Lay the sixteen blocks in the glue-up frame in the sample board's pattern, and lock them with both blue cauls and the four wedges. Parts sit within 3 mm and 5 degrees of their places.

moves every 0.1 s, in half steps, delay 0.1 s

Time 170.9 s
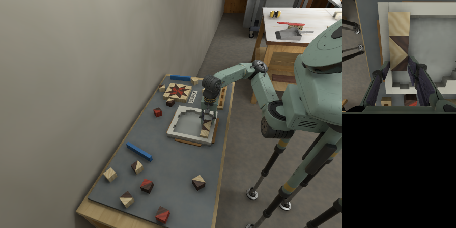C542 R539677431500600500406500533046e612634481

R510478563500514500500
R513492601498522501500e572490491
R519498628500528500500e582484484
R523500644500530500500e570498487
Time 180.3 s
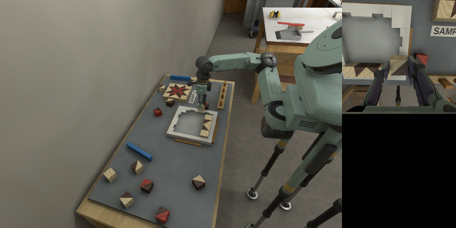C542 R531667452500600501530499596041e617620476

R458508368e395514501
R462510379498502501500e399508491
R466512395498504501500e415496482
R479508433e443498486
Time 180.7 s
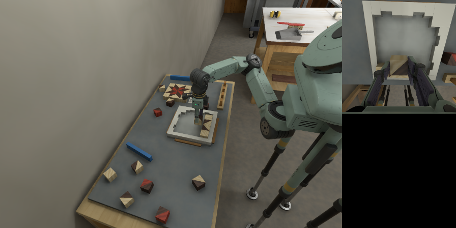C542 R523668425500600501531499595041e596621475

R490504465e466510496
R497502486e486512502
hold
hold
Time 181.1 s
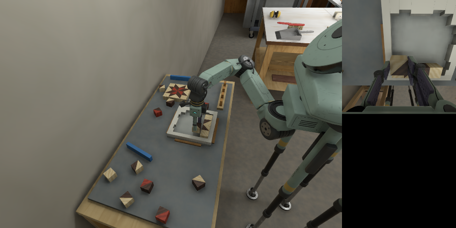C542 R520669415500600500532500595041e588622474

hold
R498522501
R498544501
R498552501
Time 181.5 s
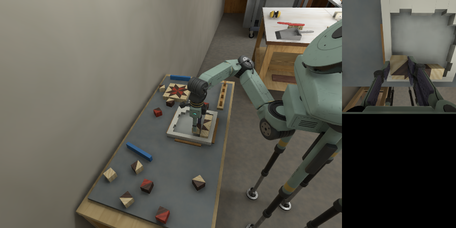C542 R520671415500600500532500595041e588622474

R500542500
R503526497
R504512494
R503504497
